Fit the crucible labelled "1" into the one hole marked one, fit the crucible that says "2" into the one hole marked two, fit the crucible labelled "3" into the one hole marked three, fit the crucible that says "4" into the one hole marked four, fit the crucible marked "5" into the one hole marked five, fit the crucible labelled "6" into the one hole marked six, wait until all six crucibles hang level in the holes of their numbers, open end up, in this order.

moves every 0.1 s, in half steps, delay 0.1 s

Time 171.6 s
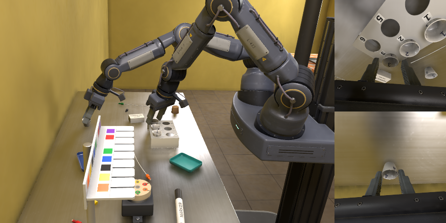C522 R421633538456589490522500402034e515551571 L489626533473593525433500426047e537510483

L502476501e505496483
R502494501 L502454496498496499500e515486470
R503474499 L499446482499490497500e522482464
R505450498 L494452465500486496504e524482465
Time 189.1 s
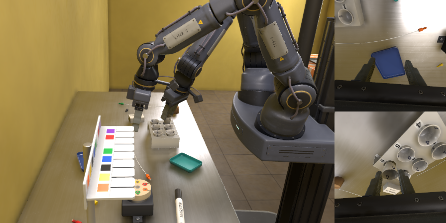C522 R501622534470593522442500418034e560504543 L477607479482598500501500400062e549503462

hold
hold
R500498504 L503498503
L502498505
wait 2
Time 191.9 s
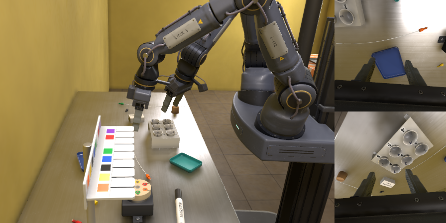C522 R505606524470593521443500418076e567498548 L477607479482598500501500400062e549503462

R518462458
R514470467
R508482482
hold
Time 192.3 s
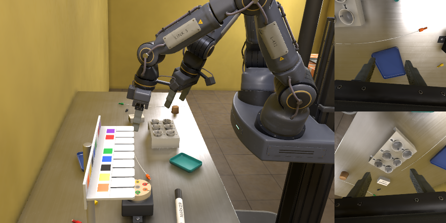C522 R508599515470593521443500418082e570498547 L477606479482598500501500400062e549503462

R502500501
hold
hold
hold
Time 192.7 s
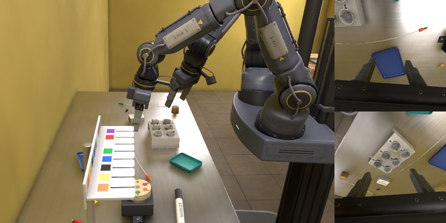C522 R508599514470593521443500418082e570498547 L477607479482598500501500400062e549503462

hold
hold
hold
hold
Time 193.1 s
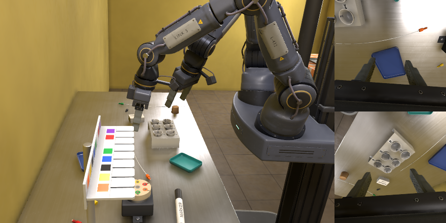C522 R508599514470593521443500418082e570498547 L477606479482598500501500400062e549503462

hold
hold
hold
hold
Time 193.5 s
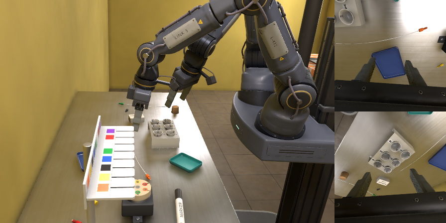C522 R508599514470593521443500418082e570498547 L477606479482598500501500400062e549503462

hold
hold
hold
hold
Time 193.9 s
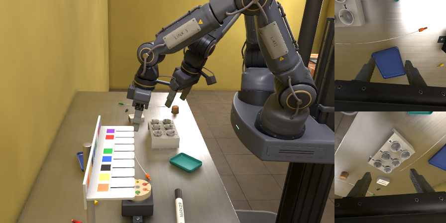C522 R508599514470593521443500418082e570498547 L477606479482598500501500400062e549503462

hold
hold
hold
hold
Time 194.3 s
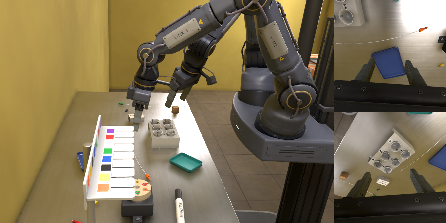C522 R508599514470593521443500418082e570498547 L477606479482598500501500400062e549503462

hold
hold
hold
hold
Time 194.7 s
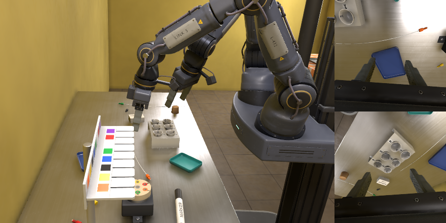C522 R508599514470593521443500418082e570498547 L477606479482598500501500400062e549503462

hold
hold
hold
hold
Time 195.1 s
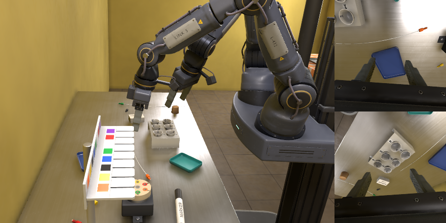C522 R508599514470593521443500418082e570498547 L477606479482598500501500400062e549503462

done
